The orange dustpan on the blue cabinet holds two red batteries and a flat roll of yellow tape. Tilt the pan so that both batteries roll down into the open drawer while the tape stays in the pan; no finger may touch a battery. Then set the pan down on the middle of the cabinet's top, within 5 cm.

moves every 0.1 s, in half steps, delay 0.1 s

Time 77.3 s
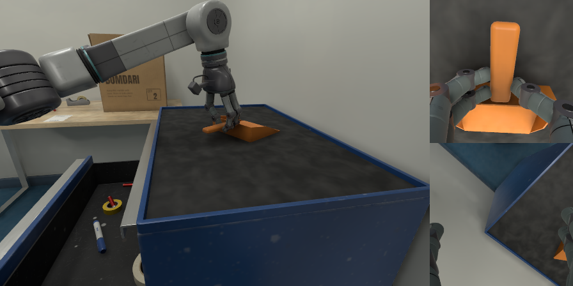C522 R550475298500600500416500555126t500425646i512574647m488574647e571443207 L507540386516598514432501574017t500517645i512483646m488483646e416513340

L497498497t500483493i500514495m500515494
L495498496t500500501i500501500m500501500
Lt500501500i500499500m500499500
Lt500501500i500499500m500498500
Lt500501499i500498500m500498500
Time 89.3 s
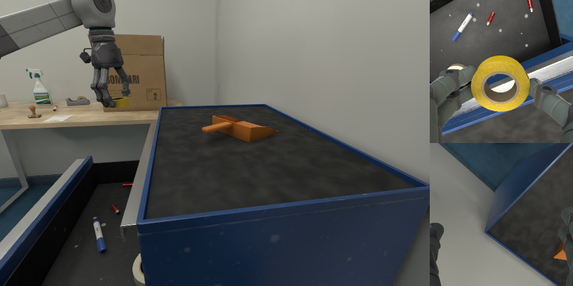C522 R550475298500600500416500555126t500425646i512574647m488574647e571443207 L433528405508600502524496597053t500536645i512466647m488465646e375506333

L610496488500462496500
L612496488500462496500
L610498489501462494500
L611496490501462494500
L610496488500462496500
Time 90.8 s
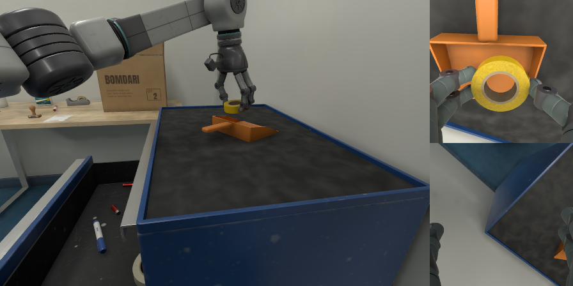C522 R550475298500600500416500555126t500425646i512574647m488574647e571443207 L518530399513598512433500574053t500536645i512466647m488465646e438499336

L525506493
L511502496
hold
hold
hold
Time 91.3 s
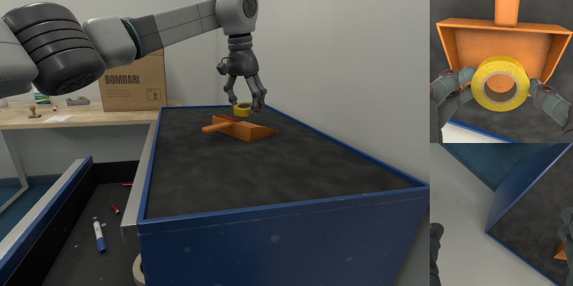C522 R550475298500600500416500555126t500425646i512574647m488574647e571443207 L521531399514598512432500574053t500536645i512466647m488465646e442498334

hold
hold
L496498494
hold
L497498497
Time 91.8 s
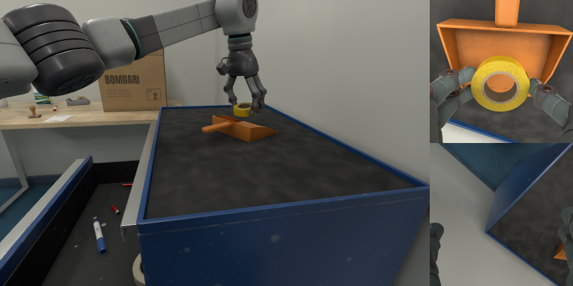C522 R550475298500600500416500555126t500425646i512574647m488574647e571443207 L521531398514598512432500574053t500536645i512466647m488465646e441499335

hold
hold
L499514497498500504500
L499532497498498505500
L501544498496498505500
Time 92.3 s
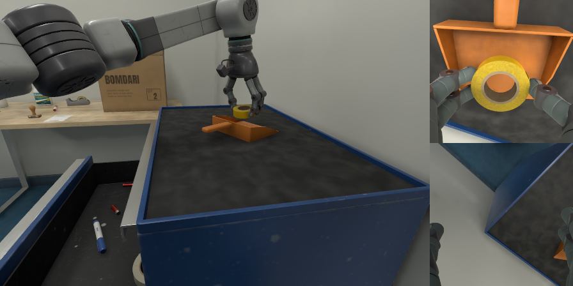C522 R550475298500600500416500555126t500425646i512574647m488574647e571443207 L521535398511599511432499573053t500536645i512466647m488465646e443500334

L500544500496500505500
L498534499496500505500
L497524497
L497512497499500502500
L497506497
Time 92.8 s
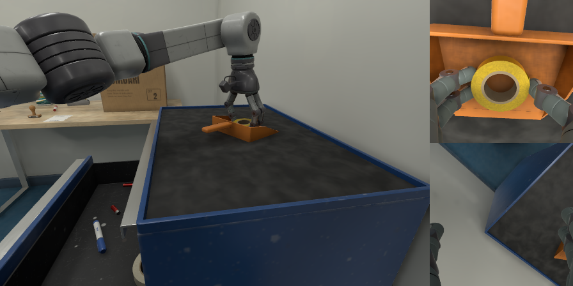C522 R550475298500600500416500555126t500425646i512574647m488574647e571443207 L522544399508599508432500573053t500536645i512466647m488465647e446502333

hold
hold
hold
Lt500488498i500509499m500510499
Lt500496500i500503500m500503500
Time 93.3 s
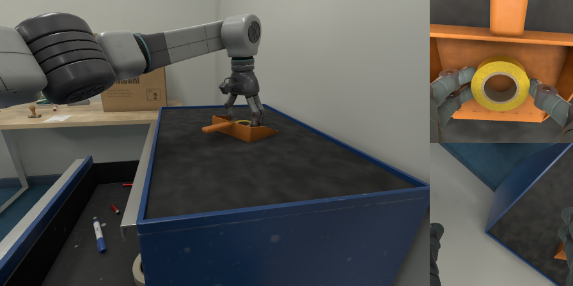C522 R550475298500600500416500555126t500425646i512574647m488574647e571443207 L522544399508599508432499573053t500536645i512466647m488465647e447502333

Lt500501500i500499500m500499500
Lt500501500i500499500m500499500
Lt500502500i500498500m500498500
Lt500502500i500498500m500498500
Lt500505500i500494500m500495500
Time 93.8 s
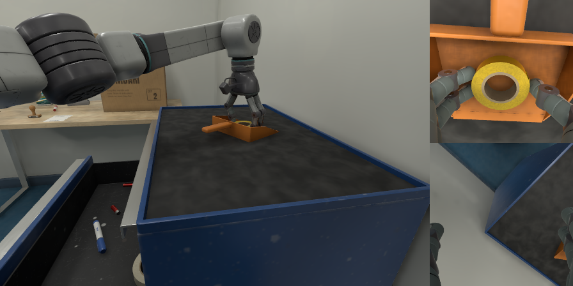C522 R550475298500600500416500555126t500425646i512574647m488574647e571443207 L522544399508599508432499573058t500538646i512464647m488463647e447502333

Lt500505500i500494500m500495500
hold
hold
hold
hold
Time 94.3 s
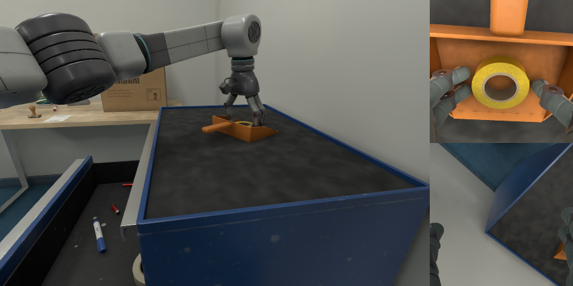C522 R550475298500600500416500555126t500425646i512574647m488574647e571443207 L522544399508599508432499573068t500543646i512458647m488458647e447502333

hold
hold
hold
L496486494
L494472493
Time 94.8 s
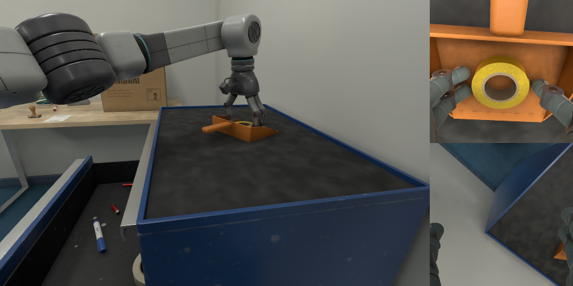C522 R550475298500600500416500555126t500425646i512574647m488574647e571443207 L522544399508599508432499573068t500543646i512458647m488458647e447502333

L492448492
L488430488
L477416477
L467418466
L455422458
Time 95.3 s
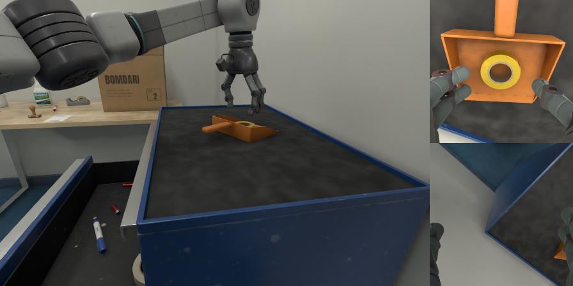C522 R550475298500600500416500555126t500425646i512574647m488574647e571443207 L519528396508599508432499573068t500543646i512458647m488458647e444496333

L450434454
L452450455
L462466463
L477484477
hold
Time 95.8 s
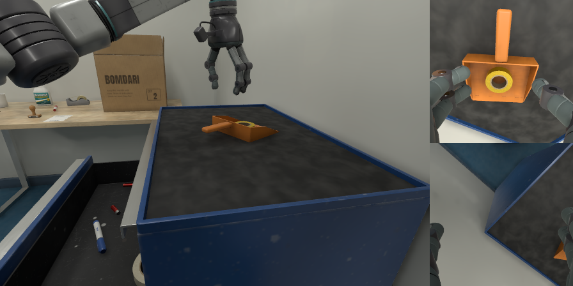C522 R549475298500600500416500555126t500425646i512574647m488574647e571443207 L507515386508599509432499573068t500543646i512458647m488458647e428496338

hold
hold
hold
hold
hold
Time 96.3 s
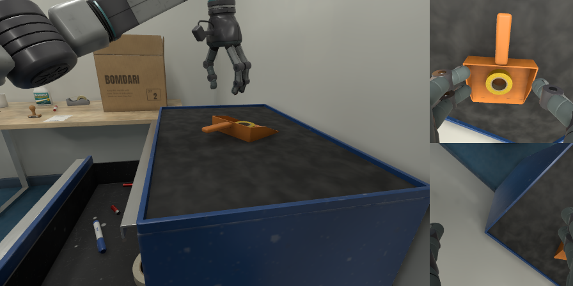C522 R550475298500600500416500555126t500425646i512574647m488574647e571443207 L507515386508599508432500573068t500543646i512458647m488458647e428496338

hold
hold
hold
hold
hold
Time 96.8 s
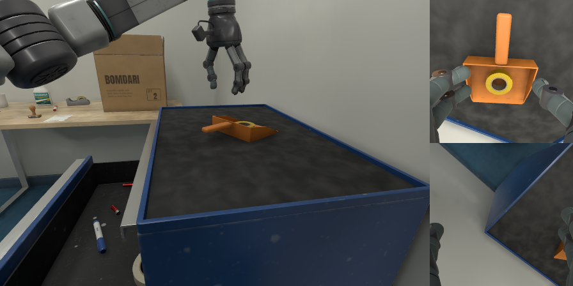C522 R550475298500600500416500555126t500425646i512574647m488574647e571443207 L507515386508599508432500573068t500543646i512458647m488458647e428496338

hold
hold
hold
hold
hold
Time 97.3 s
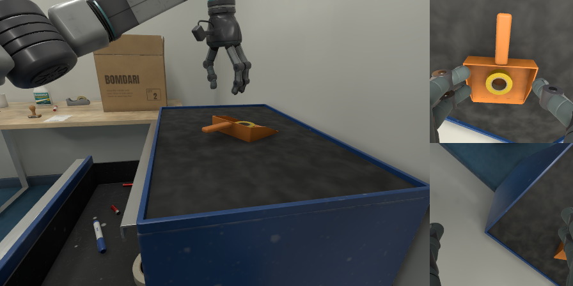C522 R550475298500600500416500555126t500425646i512574647m488574647e571443207 L507515386508599508432500573068t500543646i512458647m488458647e428496338

hold
hold
hold
hold
hold
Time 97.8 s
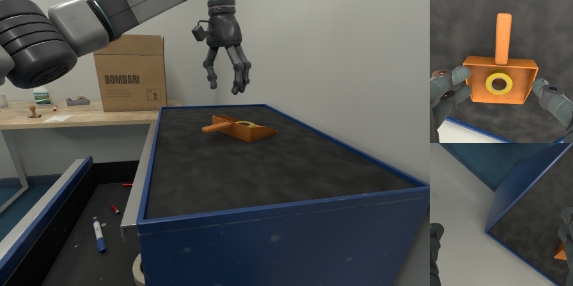C522 R550475298500600500416500555126t500425646i512574647m488574647e571443207 L507515386508599508432500573068t500543646i512458647m488458647e428496338

done
